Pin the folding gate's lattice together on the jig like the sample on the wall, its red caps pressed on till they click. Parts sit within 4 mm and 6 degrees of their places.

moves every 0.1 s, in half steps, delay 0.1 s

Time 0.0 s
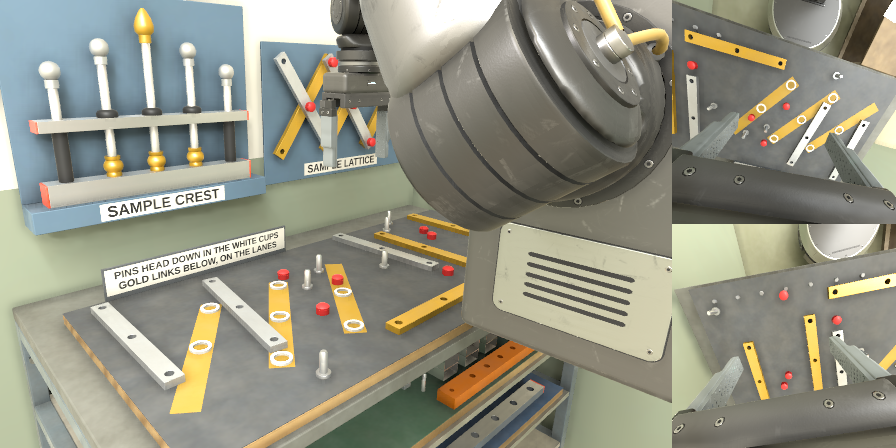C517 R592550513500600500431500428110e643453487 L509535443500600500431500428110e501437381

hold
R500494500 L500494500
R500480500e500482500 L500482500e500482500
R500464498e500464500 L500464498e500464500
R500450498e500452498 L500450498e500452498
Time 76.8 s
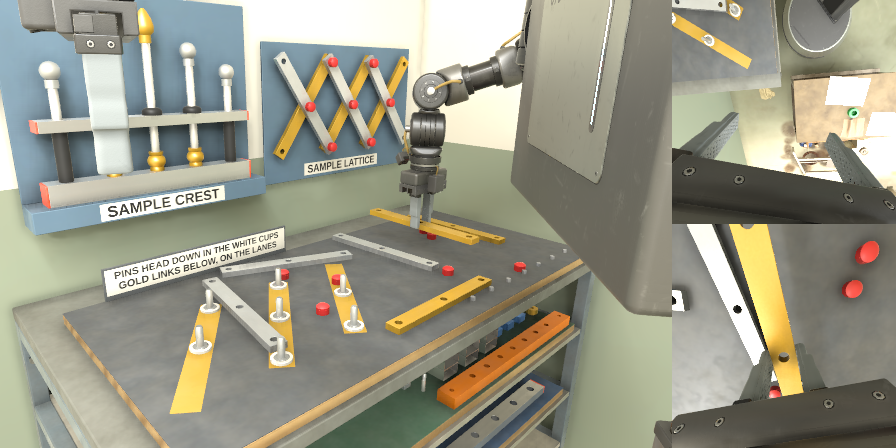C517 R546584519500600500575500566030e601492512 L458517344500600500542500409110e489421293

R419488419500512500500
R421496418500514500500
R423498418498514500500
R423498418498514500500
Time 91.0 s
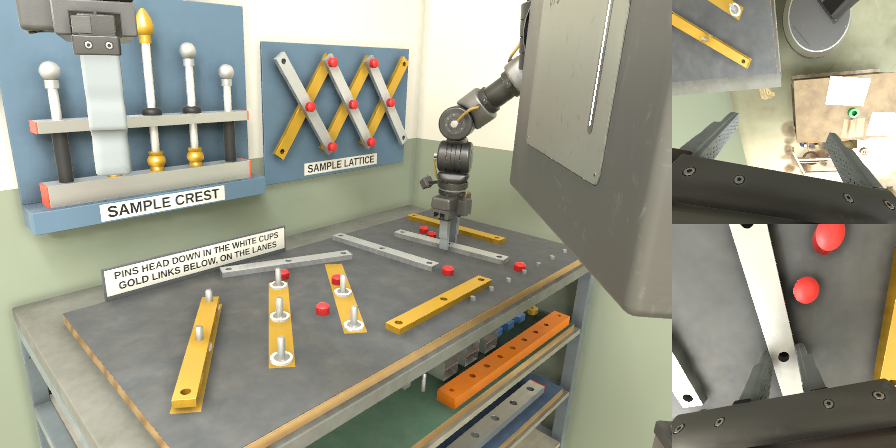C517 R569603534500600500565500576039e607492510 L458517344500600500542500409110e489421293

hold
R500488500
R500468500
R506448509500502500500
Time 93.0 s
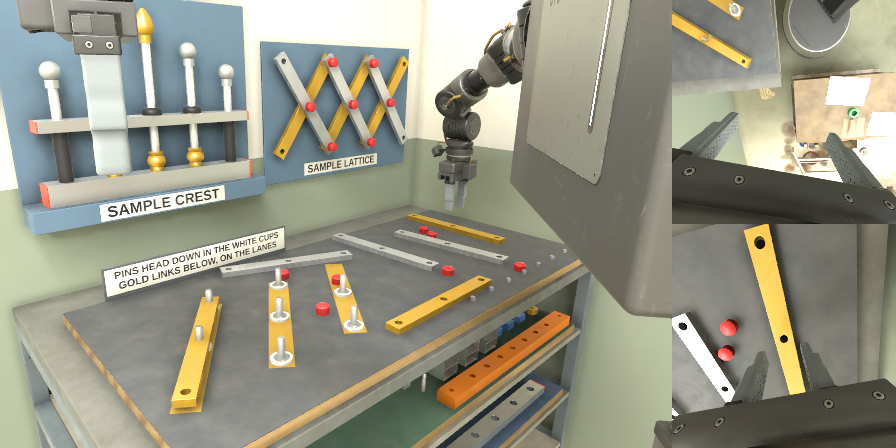C517 R580589570500600500573500568042e591492515 L458517344500600500542500409110e489421293

R500562500
R500552500
R502536500
R502522498
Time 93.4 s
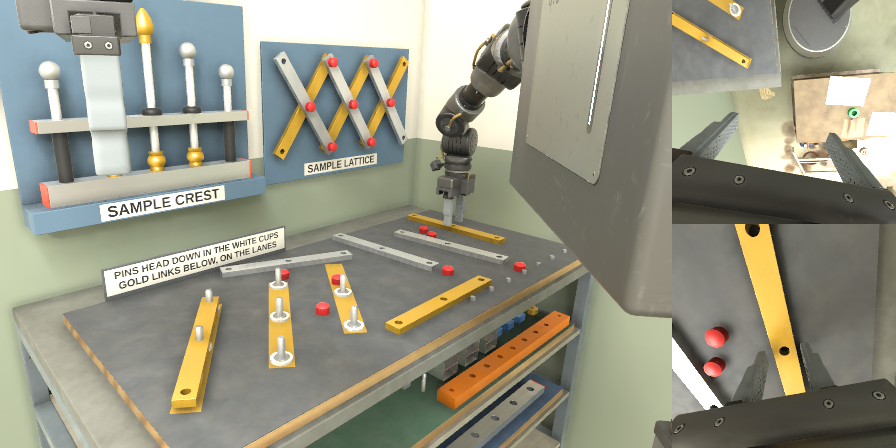C517 R580601570500600500573500569042e585495516 L458517345500600500542500409110e489421293

R502508498
hold
R500500500
R498500500500500502460
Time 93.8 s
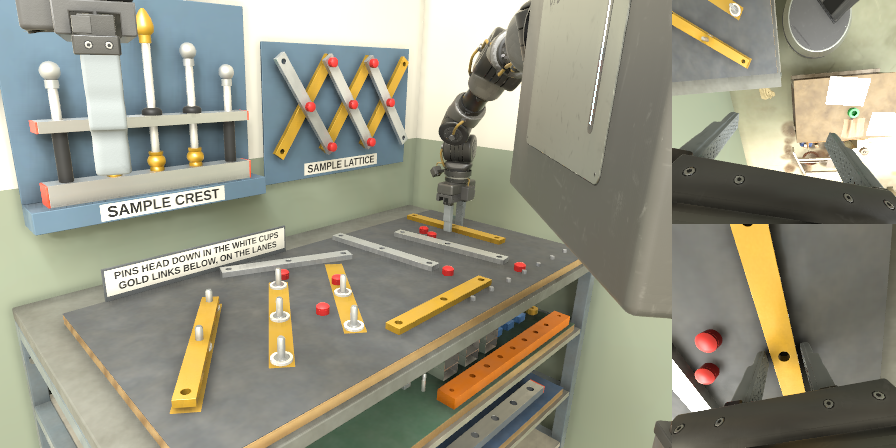C517 R580603570500600500573500568042e585495516 L458517344500600500542500409110e489421293

R500500500500500500460
R500500500500500500464
hold
hold
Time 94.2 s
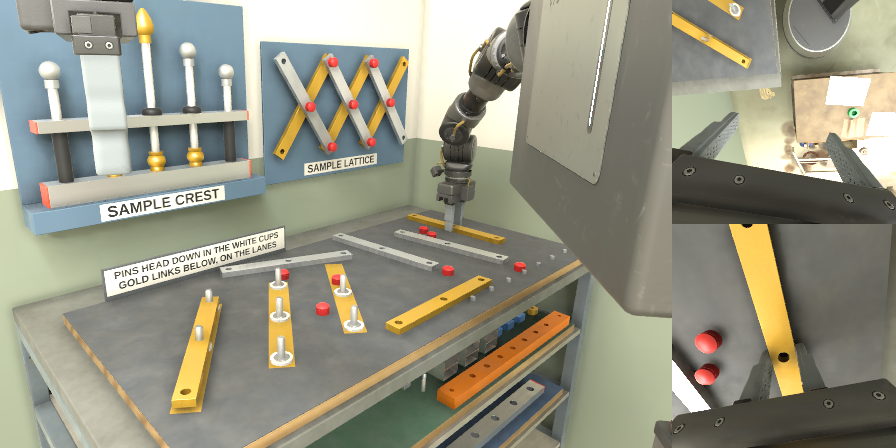C517 R580603570500600500573500568030e585495516 L458517344500600500542500409110e489421293

hold
R500478500
R500452498
R494426491500496500500e544466494
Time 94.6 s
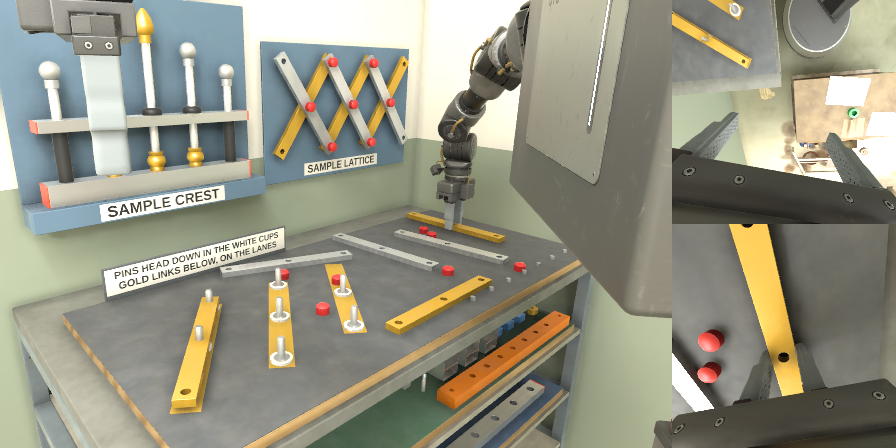C517 R580599570500600500573500569030e588494515 L458517345500600500542500409110e489421293

R484412476500490500500
R465422453500474500500
R443446431500460500500
R431472417500452500500
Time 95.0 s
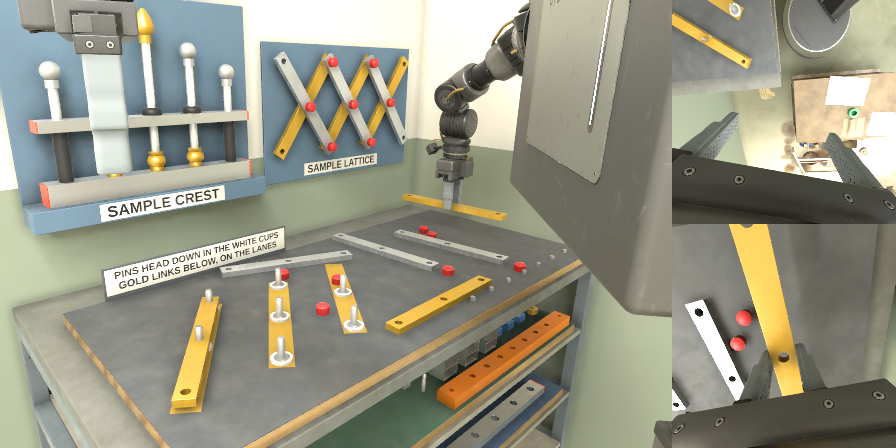C517 R573584561500600501560499580030e599485513 L458517344500600500542500409110e489421293

R426490415498452500500
R426500413498450500500
R428500411498450500500
R427498409498450502500
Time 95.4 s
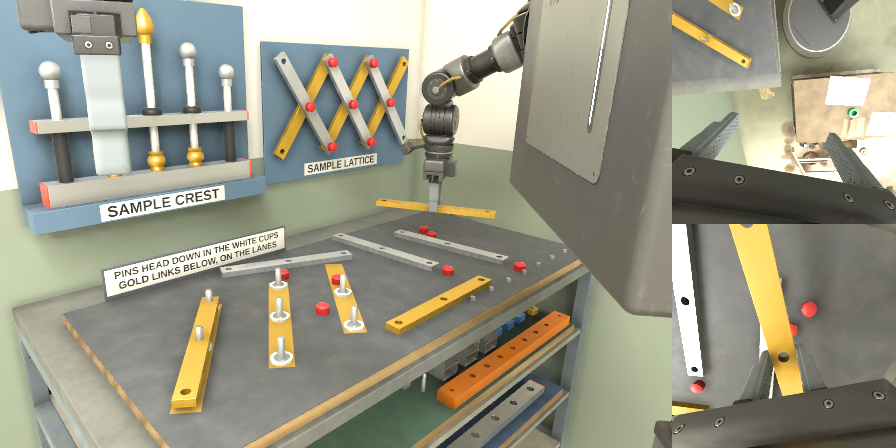C517 R559583544500600500529499596030e601483512 L458517345500600500542500409110e489421293

R427498409498450502500e481512505
R428498411500450500500e473516509
R426498413500450500500e463516510
R426498413498450500500
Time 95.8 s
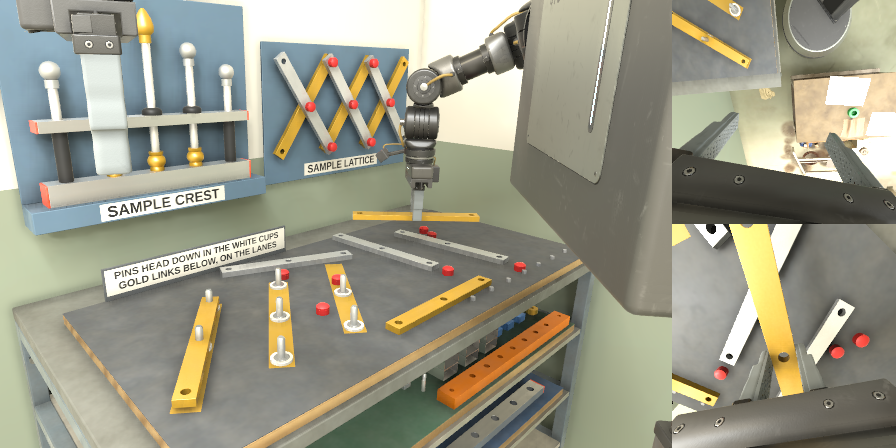C517 R544583525500600501492499600030e596485514 L458517344500600500542500409110e489421293

R428500411498452500500
R426498411500450500500
R428498411500450500500
R428498411498450500500
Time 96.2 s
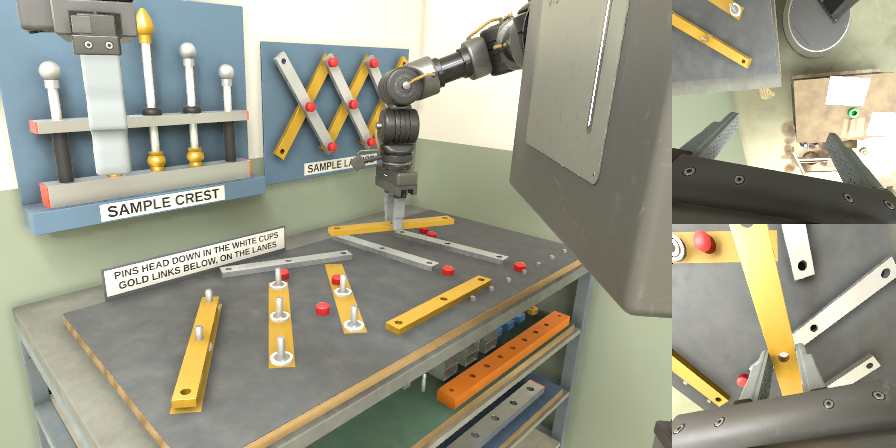C517 R529583507500600500458500591030e583490516 L458517345500600500542500409110e489421293

R428498413498450500500
R428498413500450500500e403526501
R428498413500452500500e398518495
R428496413500452500500
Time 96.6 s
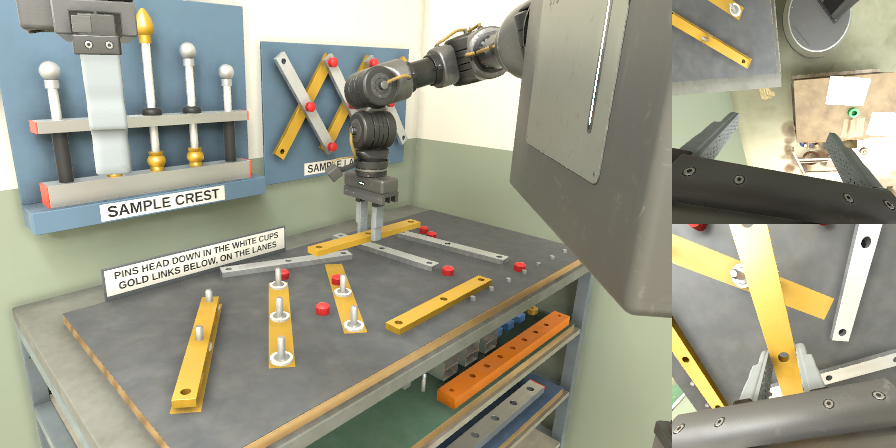C517 R514584489500600500429500570030e564495516 L458517345500600500542500409110e489421293

R428498411498450500500e387508481
R427498409498450500500e384498474
R428498411500450502500e378480464
R428498411500450502500e374472453
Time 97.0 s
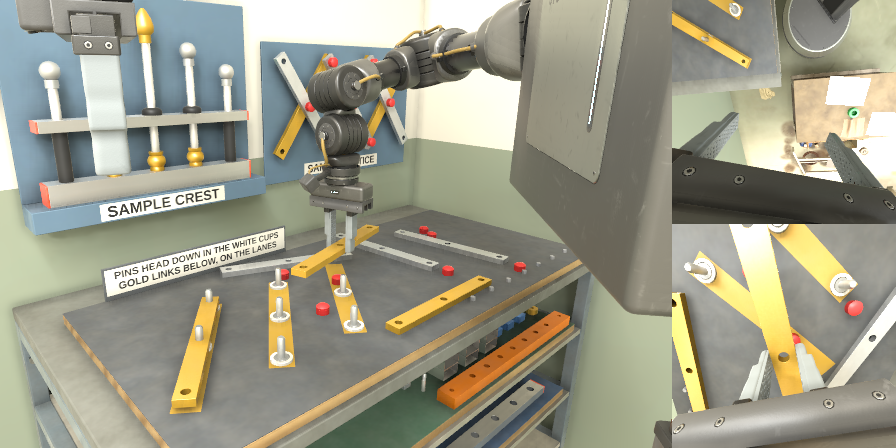C517 R499584471500600500409500541030e540495510 L458517345500600500542500409110e489420293

R428496413500450500500e379468446
R428498413500450500500e388484438
R431502417500452500500e400496436
R438514423498456500500
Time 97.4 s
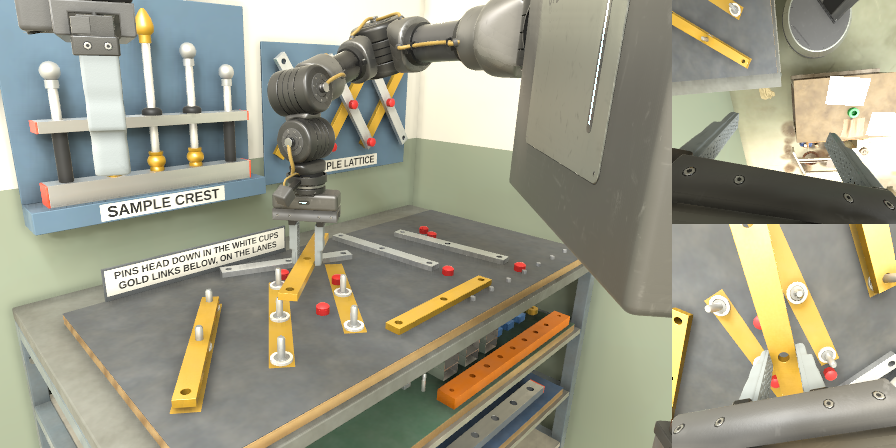C517 R485584453500600500400500506030e516491498 L458517344500600500542500409110e489421293

R451526438498464500500
R469530461498478500500
R484532480500490502500
R495520495
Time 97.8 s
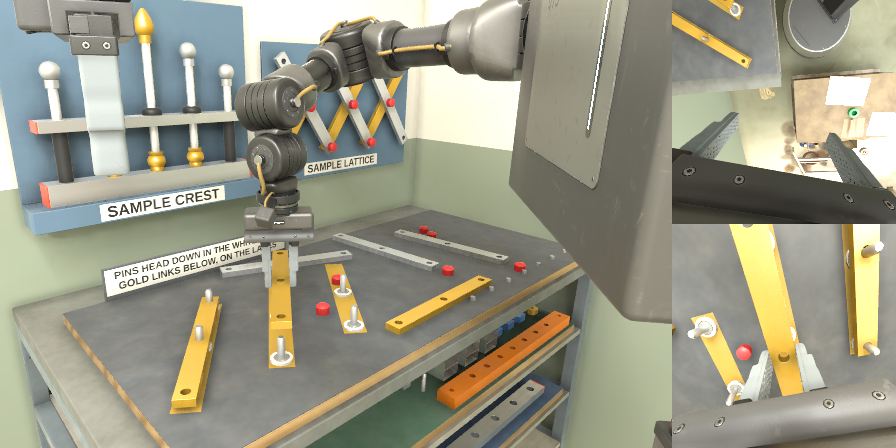C517 R477590443500600500401500488030e507495490 L458517344500600500542500409110e489421293

hold
R502498500500500500500
hold
hold
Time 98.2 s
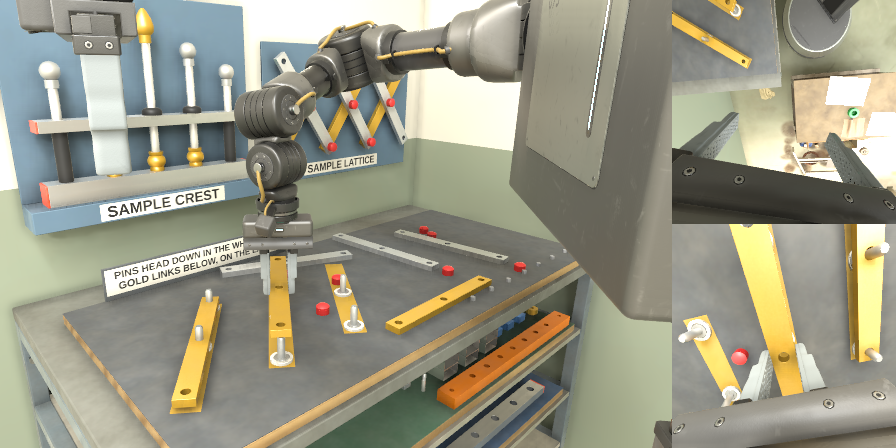C517 R477591443500600500401500487030e507496489 L458517345500600500542500409110e489421293

R500498500
R500502500
R500506500
R502508500
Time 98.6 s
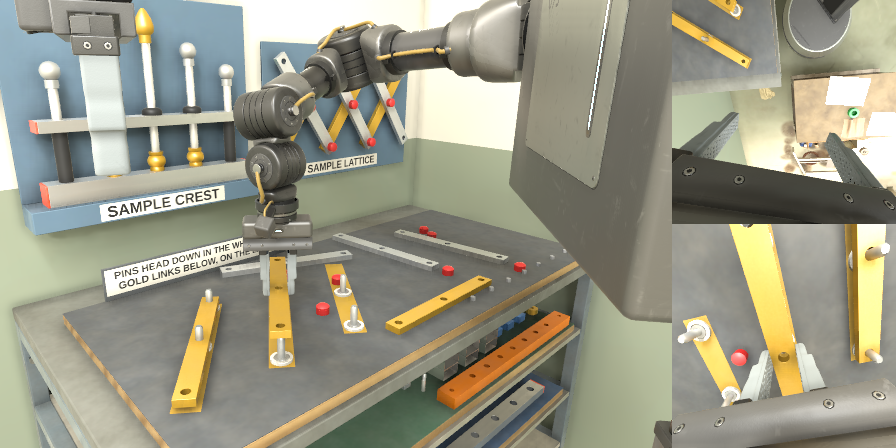C517 R477592443500600500401500487030e506496489 L458517344500600500542500409110e489421293

R500510500
R500510500
R500510500
R500510500
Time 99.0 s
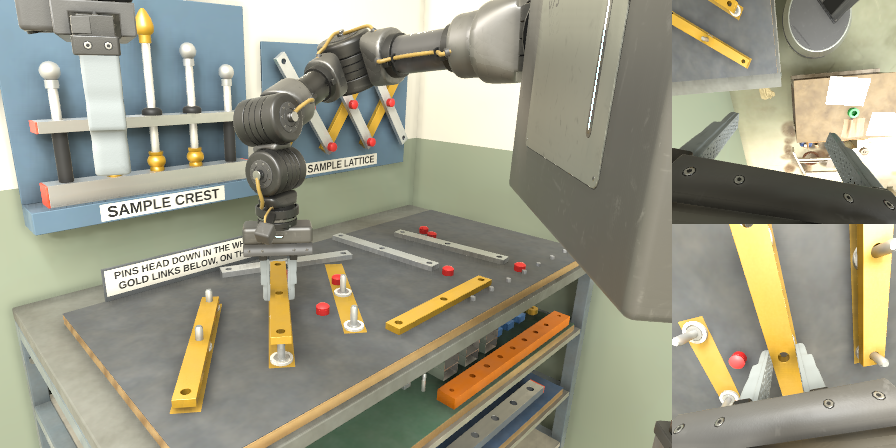C517 R477595443500600500401500487030e506498489 L458517344500600500542500409110e489421293

R500510500
R502510498
R502510498
R500510500
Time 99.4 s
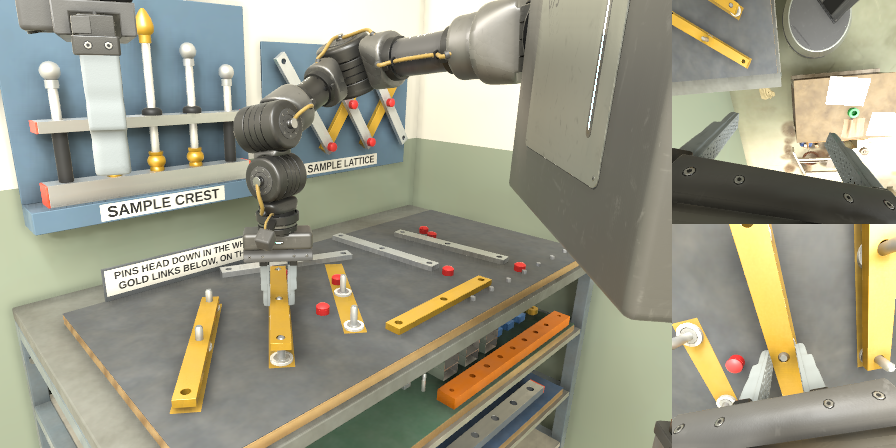C517 R477597443500600500401500487030e506500489 L458517344500600500542500409110e489421293

R500510500
R500508500
R500508500
R500510500
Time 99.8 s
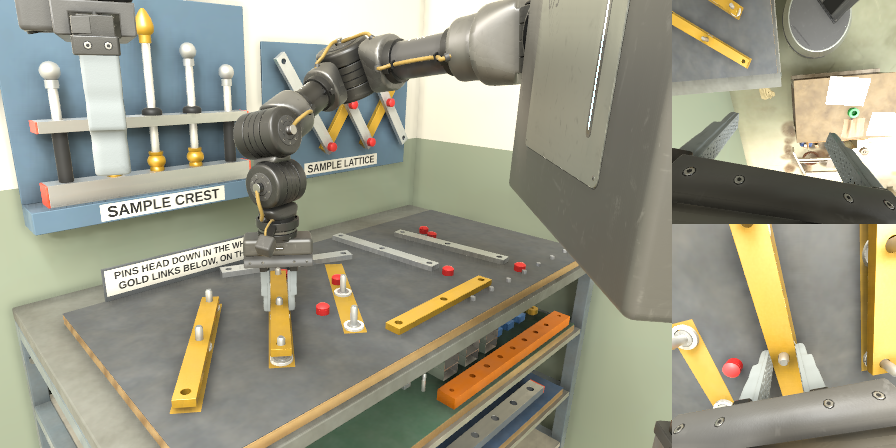C517 R477599444500600500401500487030e506501488 L458517344500600500542500409110e489421293

R502510498
R502508498
R500504500
hold
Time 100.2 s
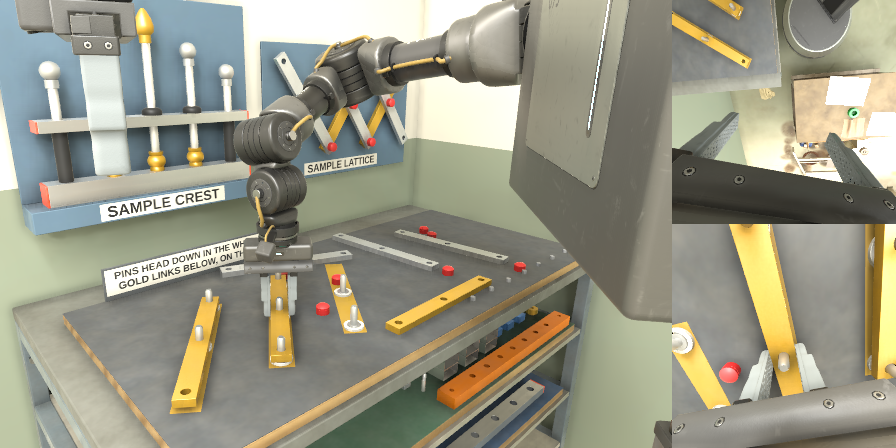C517 R477601443500600500401500487030e506502488 L458517344500600500542500409110e489421293

hold
R502500500500500500510
R502500500500500500508
hold
hold
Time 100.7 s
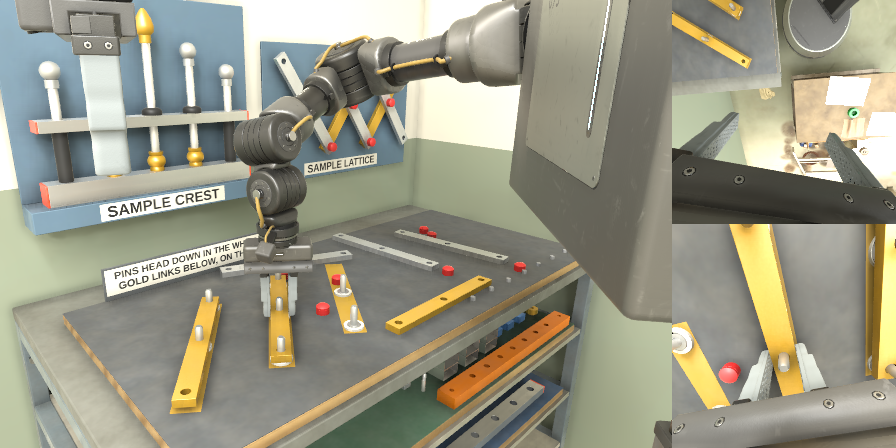C517 R477602443500600500401500487038e506502488 L458517344500600500542500409110e489421293

R500500500
hold
R500488500
R500468500
R500446512500508500500
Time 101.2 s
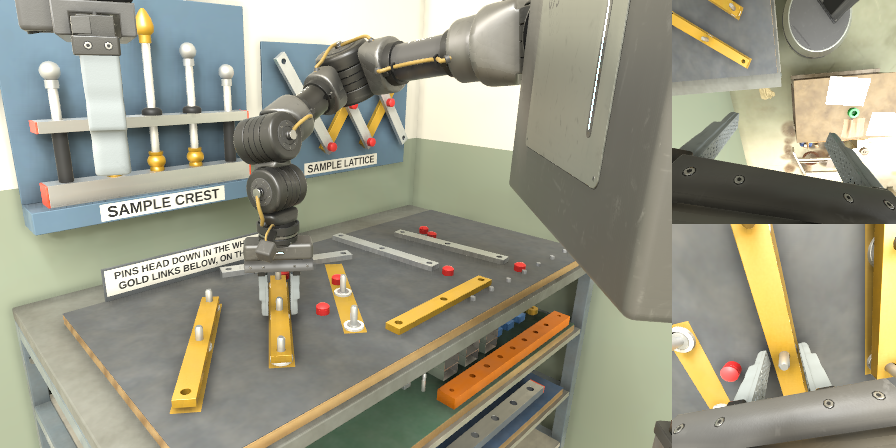C517 R477599444500600500401500487038e506501488 L458517344500600500542500409110e489421293

R499434531500520500500
R500440559500536500504
R500466583500550500500e546470541
R499486600500562500500e552482542
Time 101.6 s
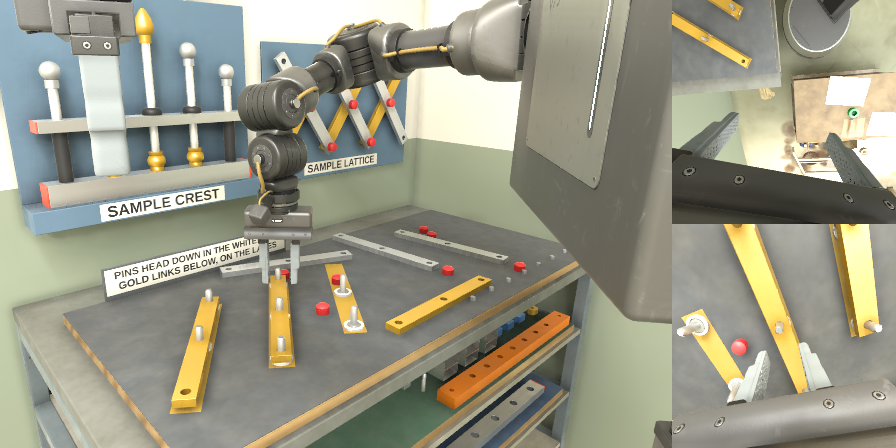C517 R477588454500600500401500511042e513493496 L458517344500600500542500409110e489421293

R497498602500564498500
R498500604500566500500
R500500604500566500500
R499498602500564500500
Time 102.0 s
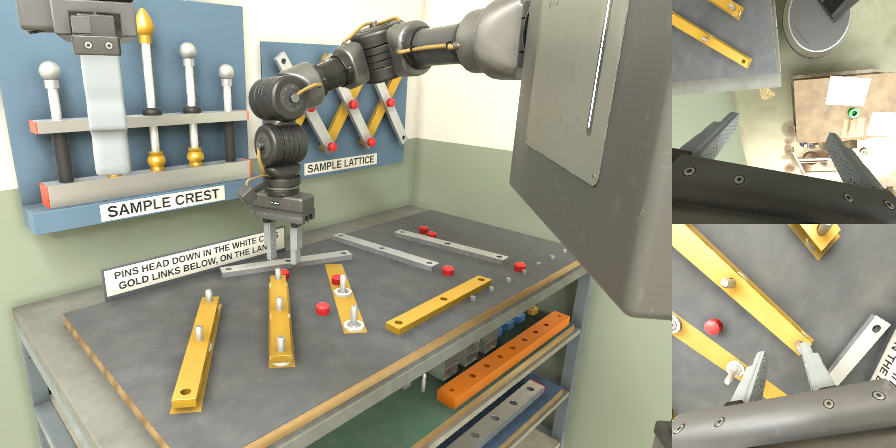C517 R476588476500600500416500555042e524493503 L458517344500600500542500409110e489421293

R499500600500564500500
R499500598502562500500
R499502587502554500500
R498504569502544502500
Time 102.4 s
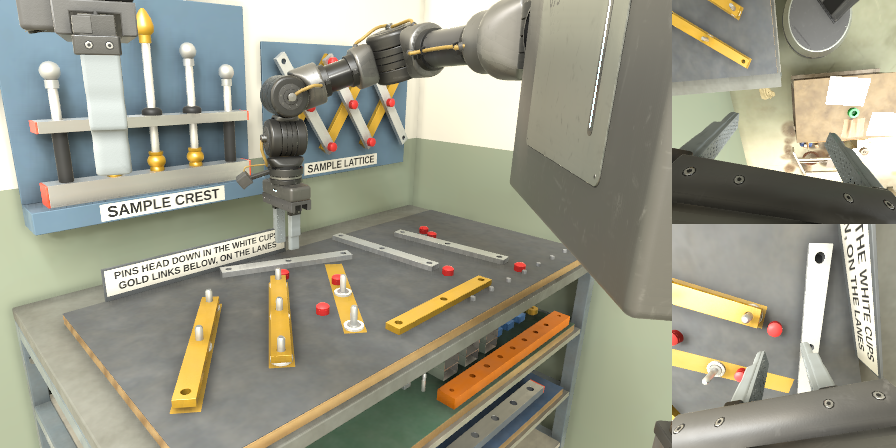C517 R476588495500600499447501585042e530494506 L458517344500600500542500409110e489421293

R498508549500532502500
R499506529500518500500
R500504512
R500502502502502500500
